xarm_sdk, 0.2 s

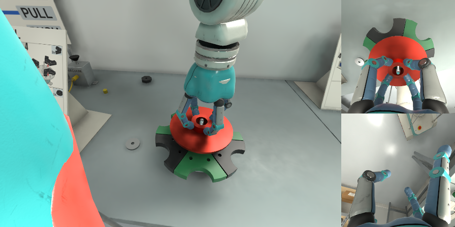R 281 -391 144, 1 0 -100, 94 33 0, 46, tips 0 -29 123, 93 0 111, 0 29 123, -96 0 109. L 323 193 119, -1 0 -100, 93 -37 -1, 33, tips 0 23 122, 24 0 122, 0 -24 122, -23 0 122. Base. Head 50 42. Camera 130 64 340, 48 57 -66, 76 -64 0
right.set_servo_cartesian([281.5, -390.9, 143.6, 179.7, 0.4, 109.3])
right.set_gripper_position(307)
right.move_thumb(0.0, -29.5, 122.9)
right.move_index(93.1, 0.0, 111.3)
right.move_middle(0.0, 29.5, 122.7)
right.move_ring(-95.9, 0.0, 108.8)
left.set_servo_cartesian([323.2, 193.0, 119.2, -179.7, 0.1, 68.6])
left.set_gripper_position(225)
left.move_thumb(0.0, 23.0, 121.8)
left.move_index(23.5, 0.0, 121.6)
left.move_middle(0.0, -23.8, 121.7)
left.move_ring(-23.1, 0.0, 121.9)
base.move(0.0, 0.0, 0.0)
head.move(49.9, 41.6)

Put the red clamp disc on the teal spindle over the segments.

right.set_servo_cartesian([281.2, -391.0, 143.6, 179.7, 0.4, 109.3])
right.set_gripper_position(305)
right.move_index(96.0, 0.0, 108.5)
right.move_ring(-96.2, 0.0, 108.5)
left.set_servo_cartesian([322.5, 192.8, 107.9, -179.8, 0.1, 68.6])
left.set_gripper_position(124)
left.move_thumb(0.0, 10.7, 116.4)
left.move_index(2.6, 2.0, 110.8)
left.move_middle(-1.0, -2.8, 111.7)
left.move_ring(-2.0, 2.0, 111.9)
